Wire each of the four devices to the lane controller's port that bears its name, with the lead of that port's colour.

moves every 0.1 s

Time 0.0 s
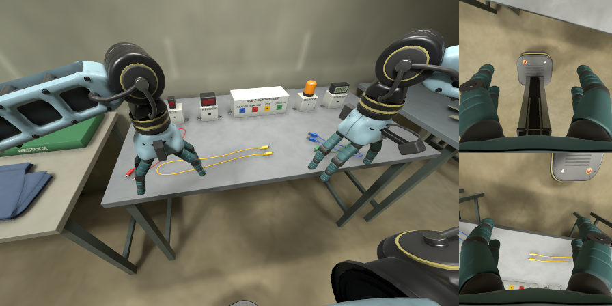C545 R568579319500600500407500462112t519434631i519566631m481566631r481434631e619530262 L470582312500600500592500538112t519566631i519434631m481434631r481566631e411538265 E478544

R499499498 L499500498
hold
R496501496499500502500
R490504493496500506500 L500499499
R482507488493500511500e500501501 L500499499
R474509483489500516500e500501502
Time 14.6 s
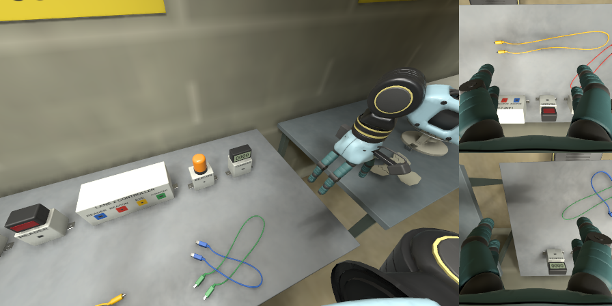C545 R572592319500600500408500462112t519434631i519566631m481566631r481434631e624549264 L392592245500600500408500462112t519566631i519434631m481434631r481566631e393549169 E478544

hold
hold
hold
hold
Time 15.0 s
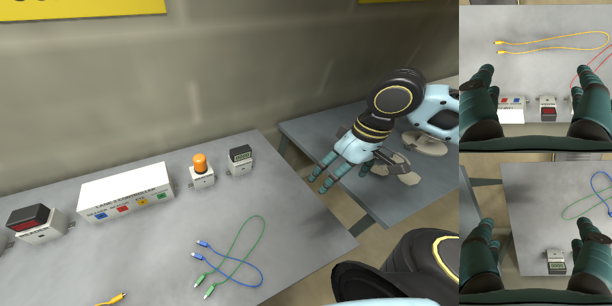C545 R572592319500600500408500462112t519434631i519566631m481566631r481434631e624549265 L392592245500600500408500462112t519566631i519434631m481434631r481566631e392549170 E478544

hold
hold
E510502
E536507
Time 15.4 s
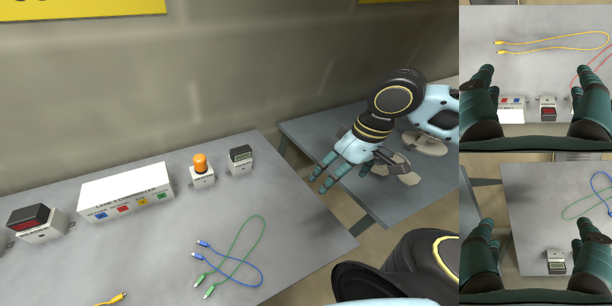C545 R573592319500600500407500462112t519434631i519566631m481566631r481434631e625549264 L392592246500600500407500462112t519566631i519434631m481434631r481566631e392549171 E478544

E569513
E598518
E610520
E601518
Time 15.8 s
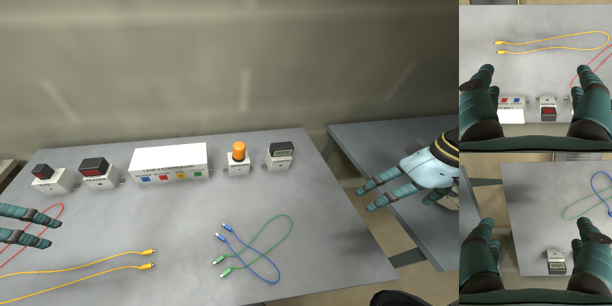C549 R598590292500600500400500495112t519434631i519566631m481566631r481434631e629548223 L404591282500600500400500494112t519566631i519434631m481434631r481566631e379548210 E497548

E572513
hold
hold
hold
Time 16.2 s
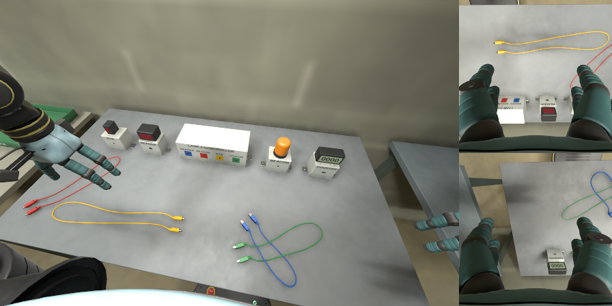C551 R611589267500600500402500519112t519434631i519566631m481566631r481434631e624547193 L420590305500600500402500519112t519566631i519434631m481434631r481566631e379547242 E511550

hold
hold
hold
Rt500502500i500498500m500498500r500502500 L515508502500493500500t500498500i500502500m500502500r500498500
Rt500512500i500488500m500488500r500512500 L532517506499486500500t500488500i500512500m500512500r500488500
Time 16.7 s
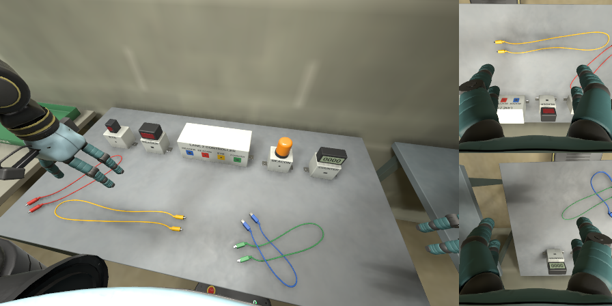C551 R611589267500600500402500520112t519436631i519565631m481565631r481435631e624547193 L422591306500600500401500517112t519565631i519435631m481435631r481565631e379547243 E512550

Rt500512500 L554529512499481500500t500488500i500512500m500512500r500488500
Rt500511500i500489500m500489500r500511500 L570536517499479500500t500489500i500511500m500511500r500489500
Rt500511500i500489500m500489500r500510500 L584541514499480500500t500489500i500511500m500511500r500489500
Rt500511500i500489500m500489500r500511500 L592543507500481499500t500489500i500511500m500511500r500489500
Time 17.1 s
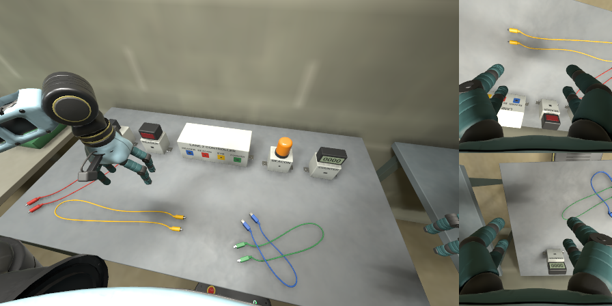C551 R611589267500600500402500520083t519451631i519550632m481550632r481449632e624547193 L442601311499600498400499495083t519549631i519450632m481450632r481550631e380552263 E512550

Rt500511500i500489500m500489500r500511500 L596544494500482499500t500489500i500511500m500511500r500489500e542542587
Rt500511500i500489500m500489500r500510500 L596544482500482499500t500489500i500511500m500511500r500489500
Rt500511500i500489500m500489500r500511500 L591544469500483499500t500489500i500511500m500511500r500489500
Rt500511500i500489500m500489500r500511500 L585544462500483498500t500489500i500511500m500511500r500489500
